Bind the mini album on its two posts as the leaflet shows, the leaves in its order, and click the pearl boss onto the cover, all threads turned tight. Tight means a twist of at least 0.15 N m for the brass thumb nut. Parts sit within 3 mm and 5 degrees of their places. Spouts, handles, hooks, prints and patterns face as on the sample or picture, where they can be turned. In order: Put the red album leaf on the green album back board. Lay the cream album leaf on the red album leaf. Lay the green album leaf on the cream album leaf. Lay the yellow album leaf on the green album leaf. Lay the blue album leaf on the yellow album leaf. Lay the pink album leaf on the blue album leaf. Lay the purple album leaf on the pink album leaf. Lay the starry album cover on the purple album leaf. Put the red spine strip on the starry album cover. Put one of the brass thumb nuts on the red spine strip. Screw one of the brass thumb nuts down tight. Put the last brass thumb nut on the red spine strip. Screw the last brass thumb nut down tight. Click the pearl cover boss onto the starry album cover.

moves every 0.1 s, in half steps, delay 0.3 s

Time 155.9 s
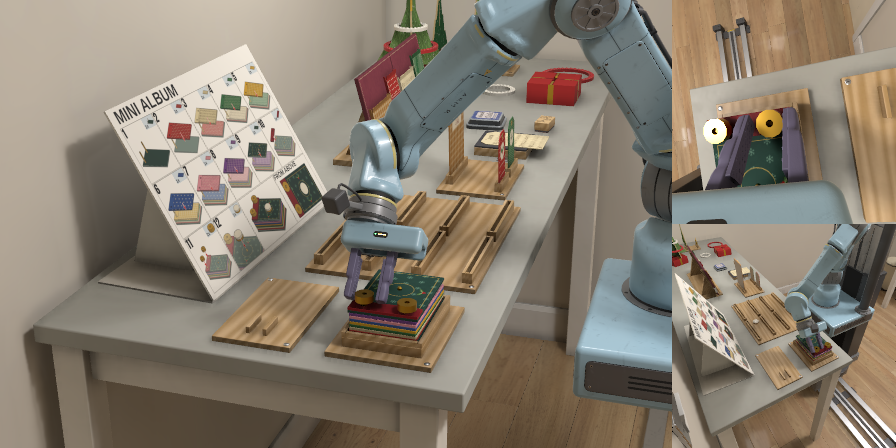C522 R501656570482577439404499528033e571564586

R506502491527402504500
R507502493525400510500
R510504494523400514500e489518483
R510502494521398518500e501510480
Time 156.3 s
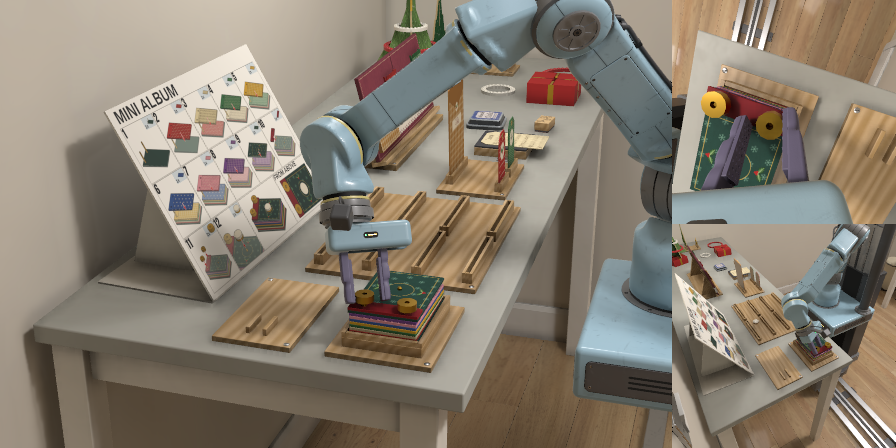C522 R502657568518590460410499457033e564570585

R509502496517400523500e514498484
R511502498512398526500e524488489
R513502501507398526500e531476497
R511502502500400526500e534468509
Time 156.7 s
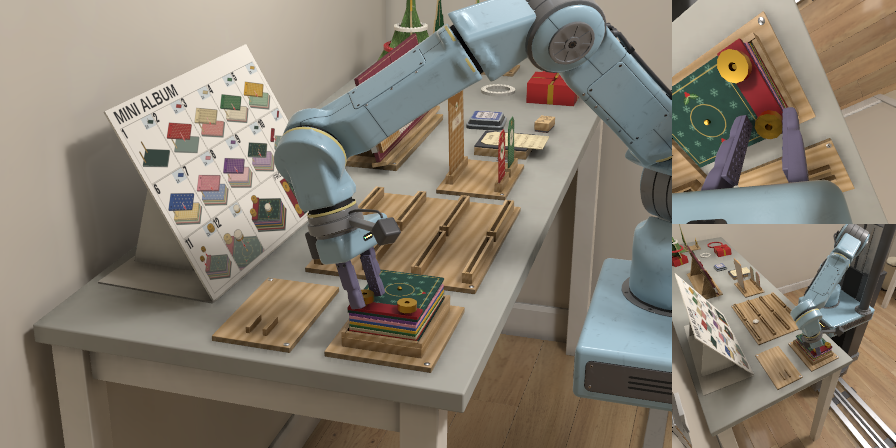C522 R504657567525596488457500410033e564572581

R511500502495400525500
R510500505492400524500
R510498508491398515500
R508498509496400505500
